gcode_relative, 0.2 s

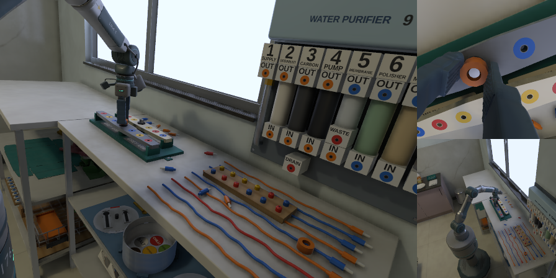R 474 456 911, 0 1 -100, 37 93 1, 30. Base. Camera 292 -493 1197, 50 80 -33, 87 -48 15

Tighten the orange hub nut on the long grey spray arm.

G91 G1 X4.7 Y-3.7 Z-0.3 A0.0 B0.0 C-22.1 S20.3
